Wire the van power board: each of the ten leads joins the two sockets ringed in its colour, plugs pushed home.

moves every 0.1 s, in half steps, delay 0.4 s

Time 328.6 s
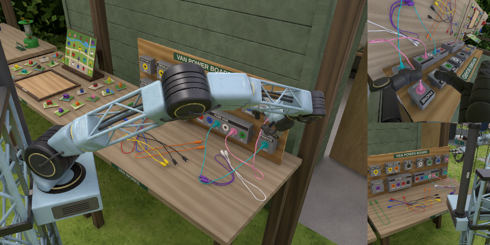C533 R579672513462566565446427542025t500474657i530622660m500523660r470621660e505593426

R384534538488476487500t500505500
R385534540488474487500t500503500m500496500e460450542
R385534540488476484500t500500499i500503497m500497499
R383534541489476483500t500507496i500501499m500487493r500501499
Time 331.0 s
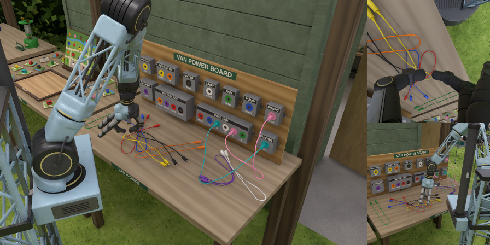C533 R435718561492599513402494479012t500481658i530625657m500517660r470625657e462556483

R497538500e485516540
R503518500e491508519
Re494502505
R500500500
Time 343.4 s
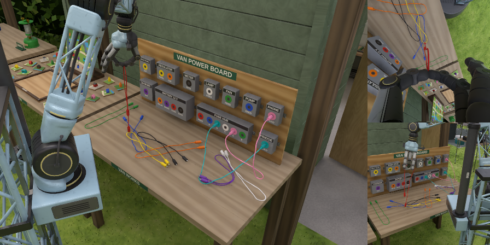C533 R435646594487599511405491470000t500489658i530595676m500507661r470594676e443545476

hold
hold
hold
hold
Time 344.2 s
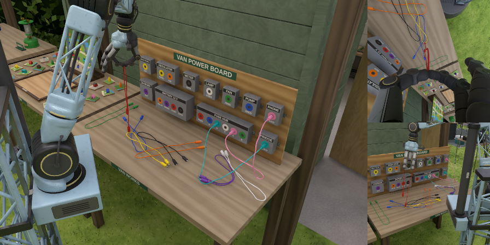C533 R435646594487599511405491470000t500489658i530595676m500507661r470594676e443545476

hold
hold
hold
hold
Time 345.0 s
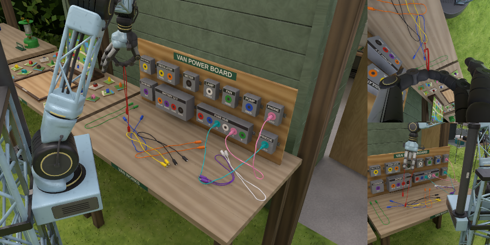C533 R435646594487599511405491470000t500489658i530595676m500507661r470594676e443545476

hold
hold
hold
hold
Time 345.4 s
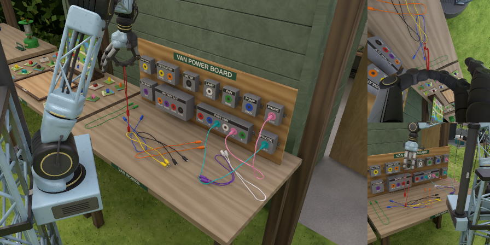C533 R435646594487599511405491470000t500489658i530595676m500507661r470594676e443545476

R501484499
R501468499
R499458499
R497456500
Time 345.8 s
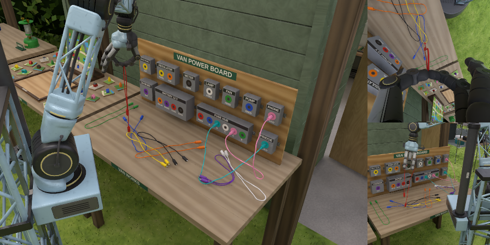C533 R435646594487599511405491470000t500489658i530595676m500507661r470594676e443545476

R500464500
R500472500
hold
R500496500
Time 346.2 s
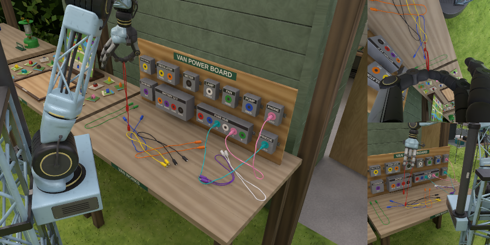C533 R435639594487599511405491470000t500489658i530595676m500507661r470594676e441544475

hold
Rt500521485i500498501m500468473r500498501
Rt500518488i500493503m500472478r500493503
Rt500515490i500492503m500476483r500492503
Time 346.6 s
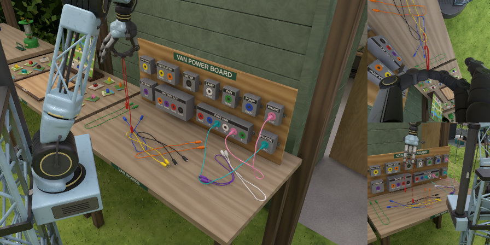C533 R434635594487599511405491470000t500489658i530595676m500507661r470594676e439543473

Rt500512492i500496502m500480486r500496502
Ri500501500r500502499
Ri500504499r500505498
Ri500504498
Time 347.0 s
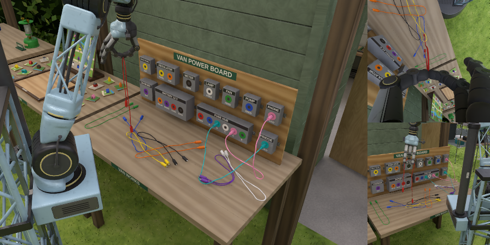C533 R435635594487599511405491470000t500489659i530591678m500507662r470591678e439543474

Ri500504498r500503499
Rr500502499
Rr500502499
hold
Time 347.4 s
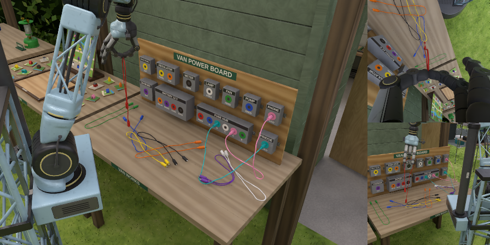C533 R435635594487599511405491470000t500489659i530591678m500507662r470591678e439543474

hold
hold
hold
hold
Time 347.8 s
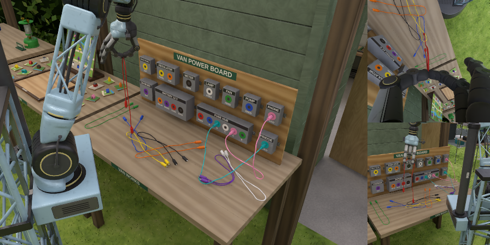C533 R435635594487599511405491470000t500489659i530594677m500507662r470594677e439543474

hold
hold
hold
hold
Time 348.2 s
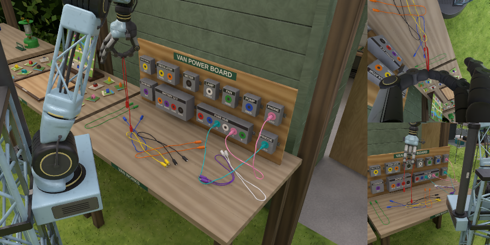C533 R435635594487599511405491470000t500489659i530594676m500507662r470594676e439543474

hold
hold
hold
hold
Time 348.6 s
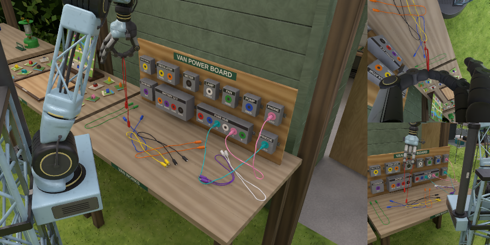C533 R435635594487599511405491470000t500489659i530594676m500507662r470594676e439543474

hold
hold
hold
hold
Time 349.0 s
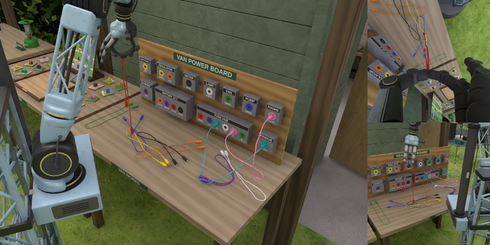C533 R435635594487599511405491470000t500489659i530594676m500507662r470594676e439543474

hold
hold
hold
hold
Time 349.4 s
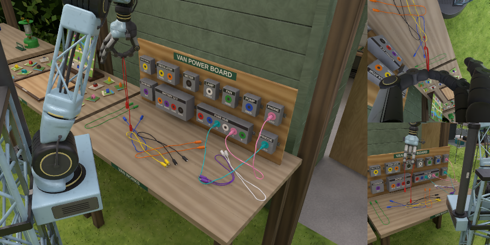C533 R435635594487599511405491470000t500489659i530594676m500507662r470594676e439543474

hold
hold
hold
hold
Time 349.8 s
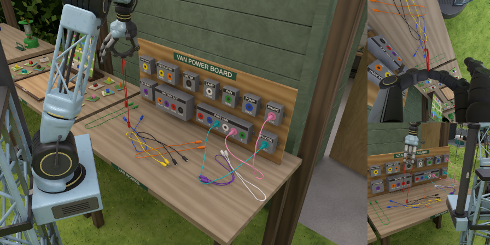C533 R435635594487599511405491470000t500489659i530594676m500507662r470594676e439543474

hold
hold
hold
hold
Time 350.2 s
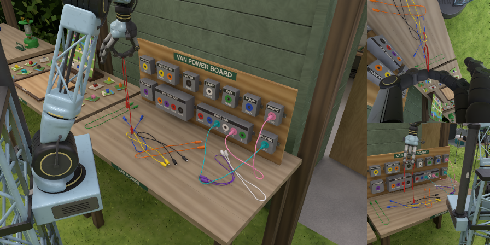C533 R435635594487599511405491470000t500489659i530594676m500507662r470594676e439543474

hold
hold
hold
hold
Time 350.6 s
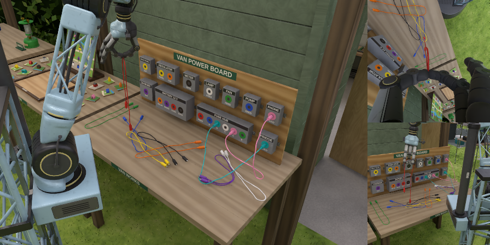C533 R435635594487599511405491470000t500489659i530594676m500507662r470594676e439543474

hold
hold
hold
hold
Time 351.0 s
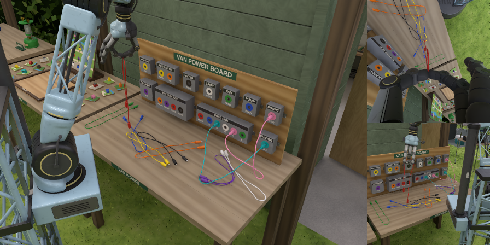C533 R435635594487599511405491470000t500489659i530594676m500507662r470594676e439543474

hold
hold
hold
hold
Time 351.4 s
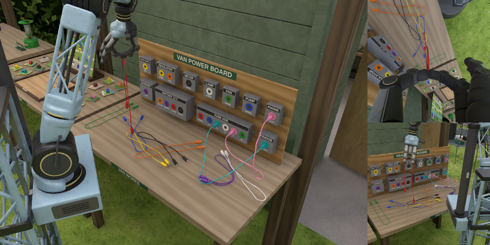C533 R435635594487599511405491470000t500489659i530594676m500507662r470594676e439543474

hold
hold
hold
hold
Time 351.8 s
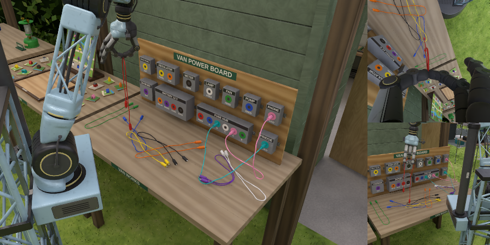C533 R435635594487599511405491470000t500489659i530594676m500507662r470594676e439543474

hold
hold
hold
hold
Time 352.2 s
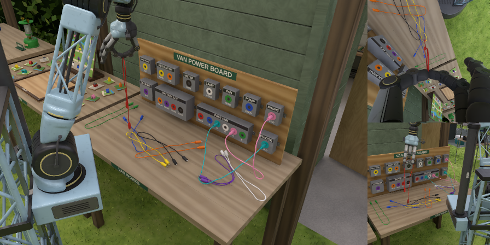C533 R435635594487599511405491470000t500489659i530594676m500507662r470594676e439543474

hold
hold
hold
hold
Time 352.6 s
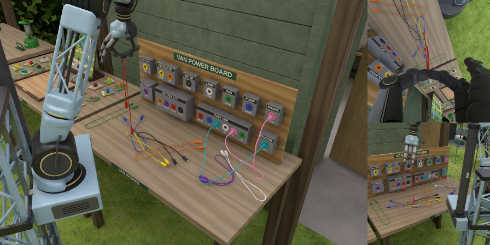C533 R435635594487599511405491470000t500489659i530594676m500507662r470594676e439543474

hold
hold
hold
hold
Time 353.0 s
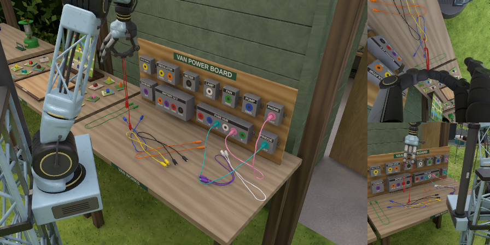C533 R435635594487599511405491470000t500489659i530594676m500507662r470594676e439543474

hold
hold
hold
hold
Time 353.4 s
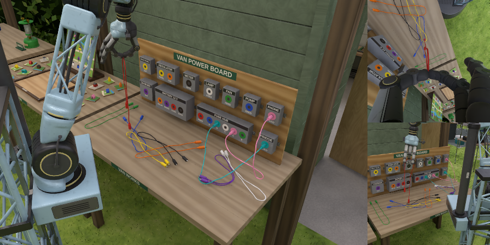C533 R435635594487599511405491470000t500489659i530594676m500507662r470594676e439543474

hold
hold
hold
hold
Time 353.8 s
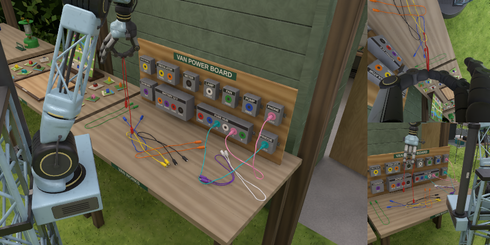C533 R435635594487599511405491470000t500489659i530594676m500507662r470594676e439543474

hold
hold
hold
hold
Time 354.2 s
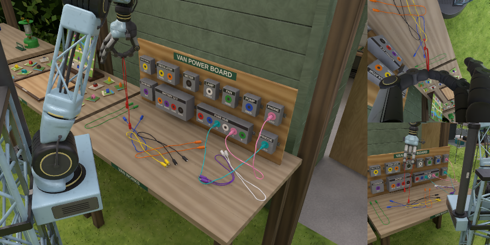C533 R435635594487599511405491470000t500489659i530594676m500507662r470594676e439543474

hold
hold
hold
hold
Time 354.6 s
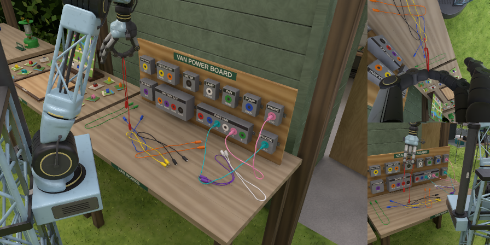C533 R435635594487599511405491470000t500489659i530594676m500507662r470594676e439543474

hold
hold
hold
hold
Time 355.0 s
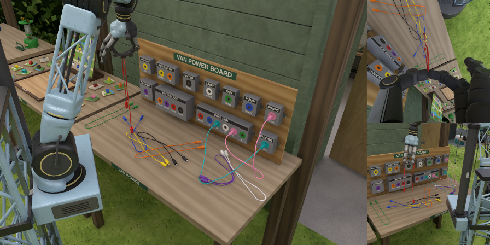C533 R435635594487599511405491470000t500489659i530594676m500507662r470594676e439543474

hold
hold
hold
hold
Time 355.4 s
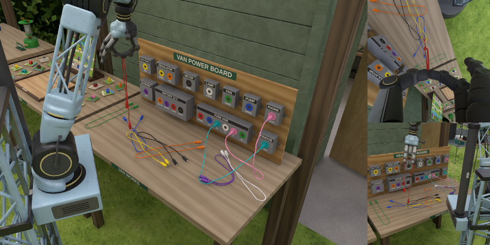C533 R435635594487599511405491470000t500489659i530594676m500507662r470594676e439543474

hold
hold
R509498510
R520498525500498500500
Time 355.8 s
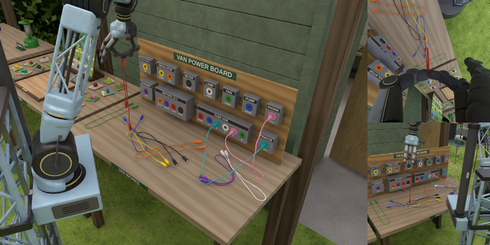C533 R435635594487599511405491470000t500489659i530594676m500507662r470594676e439543474

R533500543500496500500
R546500556500494500500
R559498574500486500500
R568498587499480501500
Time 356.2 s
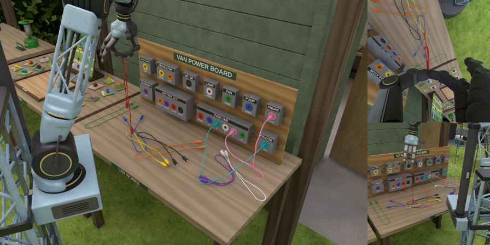C533 R436634596487599511405491470000t500489659i530594676m500507662r470594676e440543474

R572500594500476503500t500514490i500501500m500477483
R573500595501474501500t500517488m500473479
R568500584501474499500t500519486m500470476
R560504575501476499500t500521484m500467472
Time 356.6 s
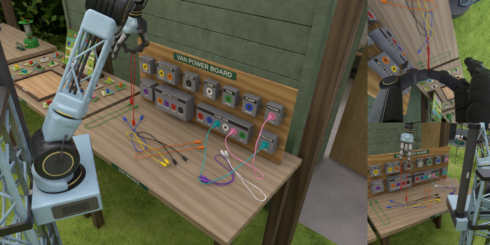C533 R446634609486599509408490463000t500489659i530594676m500507662r470594676e451551485

R546514556500480500500t500523482m500464468
R534524534500484500500
R515538505501486499500
R499548482501486499500t500523482
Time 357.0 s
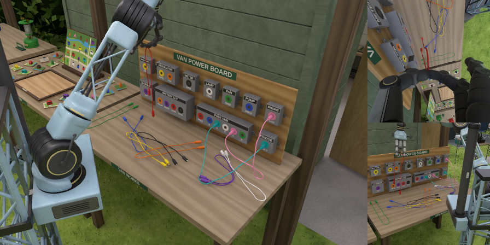C533 R461635628483598505416489446000t500489659i530595676m500507662r470594676e464568506

R485560460501482501500
R476572444501478501500
R467584428499472501500
R461592416499468501500
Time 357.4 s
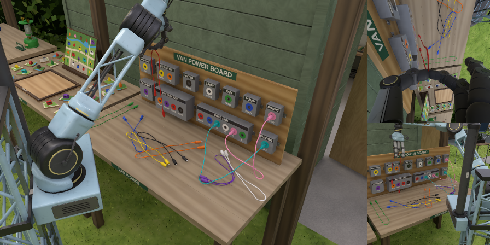C533 R467641633482598503424488437000t500490659i530595676m500507662r470594676e467578516

R459598413499468501500
R459600413497470503500
R459600413497476503500
R460600415499482501500
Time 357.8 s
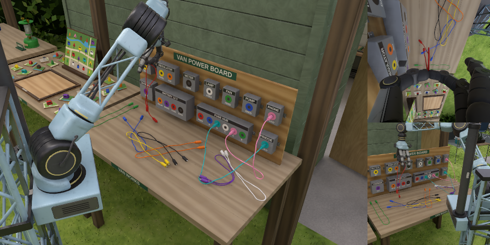C533 R461658620482598499437488424000t500490659i530595676m500507662r470594676e472575507

R459598413
R459598413
R460600415499500501500
R460600415
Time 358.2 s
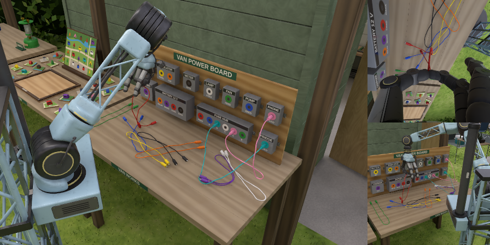C533 R452680602482598494453486413000t500490659i530595676m500507662r470594676e476573498

R459598413
R460598415
R461596416
R461592422
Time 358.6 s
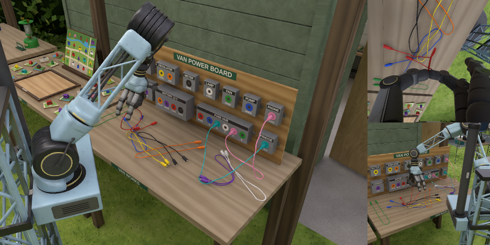C533 R443701584482598494456486412000t500490659i530595676m500507662r470594676e478572493

R465582429
R469572436
R474562445
R478554452
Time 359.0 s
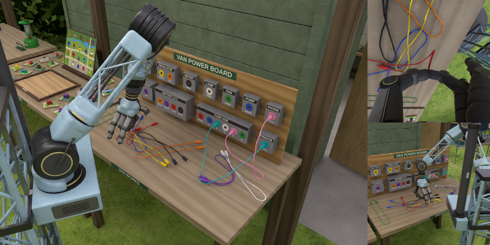C533 R435722566481598494456486411000t500490659i530595676m500507662r470594676e479573493

R482544462t500518485i500504498m500470474r500505498
R486534470t500503494i500517491m500490489r500518491
R491520481t500489500i500524485m500511497r500522487
Rt500485500i500521486m500517499r500524483
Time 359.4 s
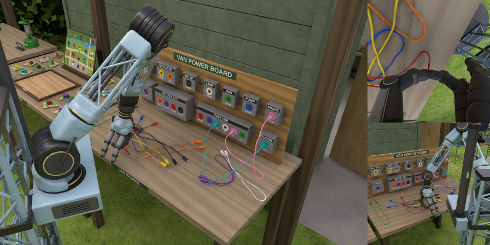C533 R428737553481598494456486411000t500490659i530595676m500507662r470594676e479576499

R501486499t500483501i500515489m500519500r500516487
R501466499t500490500i500509492m500511501r500510492
R500450500t500496500m500503501
R499442499
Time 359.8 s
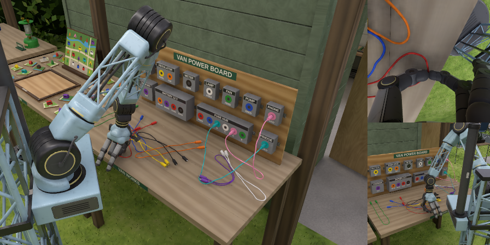C533 R425744548481598494456486411001t500486657i530612667m500510658r470612667e476577504

R500448500t500501500
R500460500i500501500m500499500
R500478500
hold
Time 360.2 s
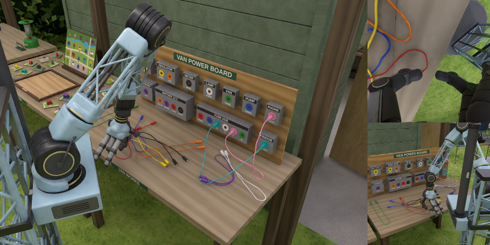C533 R425736548481598494456486411028t500473658i530623657m500525660r470625656e476573499

R500500500
hold
hold
hold
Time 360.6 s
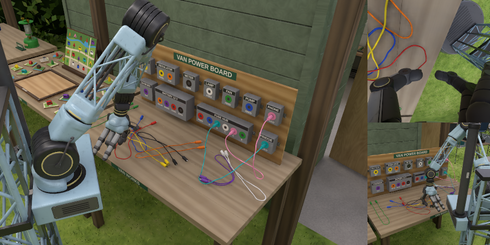C533 R425729548481598494456486411026t500474657i530626656m500524660r470625657e475569492

R509496519
R521492543500504500500
R535490571501518501500
R541488587504534502500
R541488587506554503500
